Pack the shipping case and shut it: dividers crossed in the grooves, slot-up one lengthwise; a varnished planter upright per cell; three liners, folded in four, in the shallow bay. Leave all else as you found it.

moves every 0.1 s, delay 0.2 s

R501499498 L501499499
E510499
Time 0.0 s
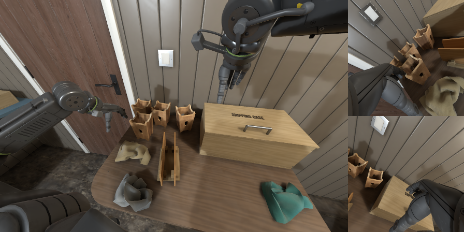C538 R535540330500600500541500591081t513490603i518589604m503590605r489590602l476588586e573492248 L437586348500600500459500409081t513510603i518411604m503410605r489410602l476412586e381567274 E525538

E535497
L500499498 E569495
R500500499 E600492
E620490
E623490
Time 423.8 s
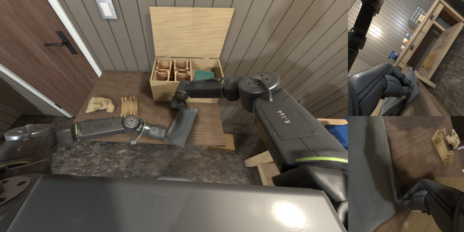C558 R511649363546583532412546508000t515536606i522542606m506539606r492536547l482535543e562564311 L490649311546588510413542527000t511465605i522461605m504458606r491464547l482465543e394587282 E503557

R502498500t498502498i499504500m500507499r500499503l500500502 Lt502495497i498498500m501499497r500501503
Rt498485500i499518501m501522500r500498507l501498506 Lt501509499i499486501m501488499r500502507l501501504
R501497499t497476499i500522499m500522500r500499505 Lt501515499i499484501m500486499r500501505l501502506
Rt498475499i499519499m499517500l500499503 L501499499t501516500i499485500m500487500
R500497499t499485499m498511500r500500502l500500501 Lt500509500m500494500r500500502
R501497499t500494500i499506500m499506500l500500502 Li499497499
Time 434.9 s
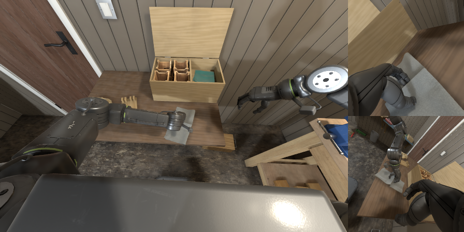C557 R573594319500600501411500546043t512512604i519567605m505567606r492533556l482533550e629549245 L511651334500600500468500405032t512484604i520440605m505439605r491466555l482467550e430586307 E503557

Lt500496500i500505500m500504500
Lt500495500i500505500m500504500
Lt500495500i500505500m500504500
Lt500495500i500506500m500504500
Lt500495500i500506500m500504500
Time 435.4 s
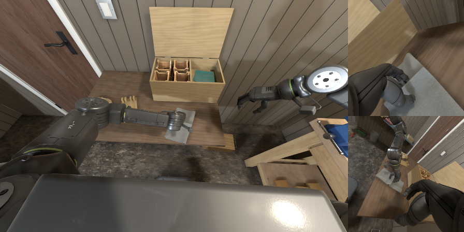C557 R573594319500600501411500546043t512512604i519567605m505567606r492533556l482533550e629549245 L511651334500600500468500405021t512480605i520447605m505445605r491466555l482467550e430586307 E503557

Lt500495500i500506500m500504500
Lt500495500i500506500m500504500
Lt500495500i500506499m500504500
Lt500494500i499507499m500505500
Lt500494499i499506498m500505500
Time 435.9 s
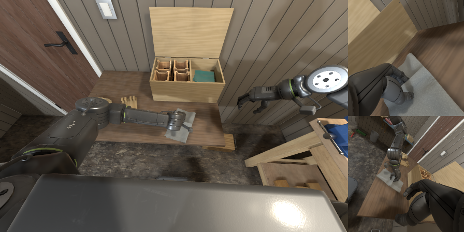C557 R573594319500600501411500546043t512512604i519567605m505567606r492533556l482533550e629549245 L511651334500600500468500405007t512473605i521455606m505452605r491466555l482467550e430585307 E503557

Lt500493499m500505500
Lt501497499m500505500
Lm500505500
Lm500506499
Lt501488497m500503498
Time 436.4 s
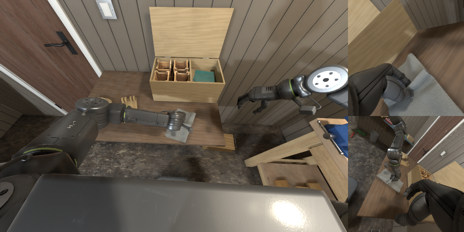C557 R573594319500600501411500546043t512512604i519567605m505567606r492533556l482533550e629549245 L511651334500600500468500405002t512473605i520459605m505459606r491466555l482467550e430585307 E503557

Lt502480494i498505498m499506496r500500498l500500498
Lt503474490i497508496m499509494l501500498
Lr500500498
Lr500500498l501500498
Li496509496r500500498
Lr500500498l500500498
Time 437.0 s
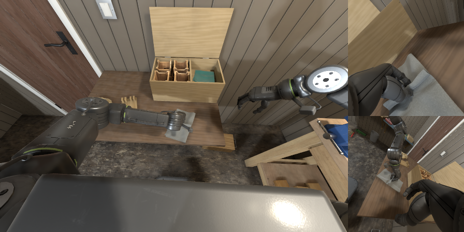C557 R573594319500600501411500546043t512512604i519567605m505567606r492533556l482533550e629549245 L511651334500600500468500405000t512471605i521459605m501459605r491466553l482467548e430585307 E503557

Lr500500498l500500498
Lr500500498
Lr500500498l500500498
Li498511495r500499498
Lr500499498l500499498
hold
L498500499r500499499e502497502
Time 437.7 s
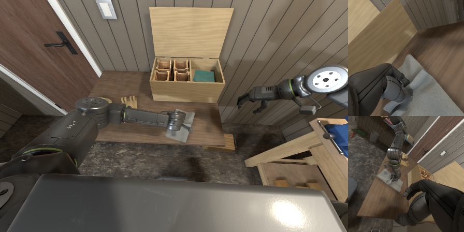C557 R573594319500600501411500546043t512512604i519567605m505567606r492533556l482533550e629549245 L511651334500600500468500405000t512470605i519458605m502459605r492465548l482466543e430585307 E503557

L498498499r500499499l500499499
L499496499
L499492499r500499499
L499488499
L499485500
L499482500
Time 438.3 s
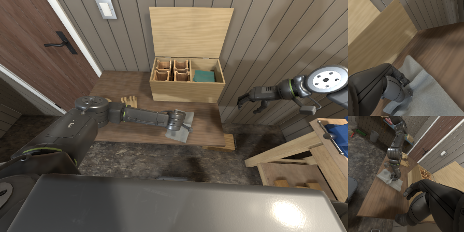C558 R573594319500600501411500546043t512512604i519567605m505567606r492533556l482533550e629549244 L511650334500600500468500405000t512470605i519458605m502459605r492464547l482465542e430584308 E503557

L499479499
L499476499
L500474499
L499474499e499484506
L500474499e499479508
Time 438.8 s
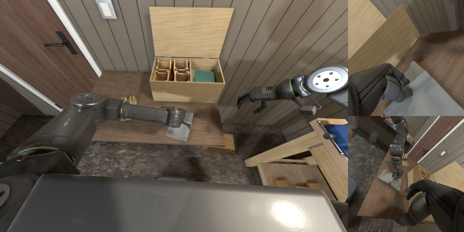C558 R573594319500600501411500546043t512512604i519567605m505567606r492533556l482533550e629549244 L511642334500600500468500405000t512470605i519458605m502459605r492464547l482465542e428580309 E503557

L499474500e502473510
L500474499e503468511
L500475499e504464511
L501474499e505463510
L501474500e506465508
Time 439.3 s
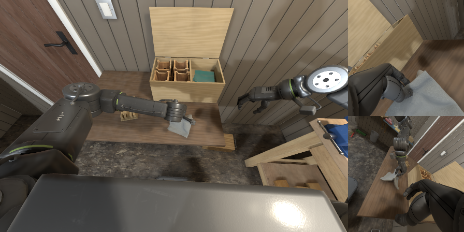C558 R573594319500600501411500546043t512512604i519567605m505567606r492533556l482533550e629549244 L511630334500600500468500405000t512470605i519458605m502459605r492464547l482465542e429569313 E503557

L502474500e507464507
L504473501499501501500e508463506
L506473501498502501500e509466505
Re500499502 L508472502497503501500e510467502
L509472502497503501500e512467502
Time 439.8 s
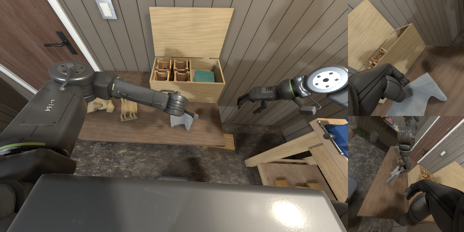C557 R573594319500600501411500546043t512512604i519567605m505567606r492533556l482533550e629549244 L512619335500600499467499406000t512470605i519458605m502459605r492464547l482465542e431554316 E503557

L509473503497503501500e511472501
L509476503497503501500e509478500
L508480502
L507482501498502501500
L505485501499502501500
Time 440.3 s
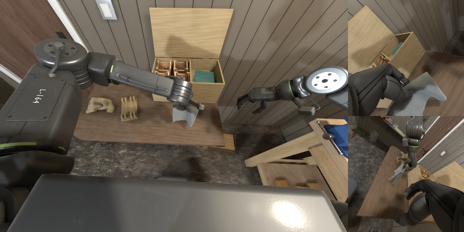C557 R573594319500600501411500546043t512512604i519567605m505567606r492533556l482533550e629549244 L516609336498600495463495407000t512470605i519458605m502459605r492464547l482465542e435543316 E503557

L504488501
L503492500499501500500
L502494500
hold
hold
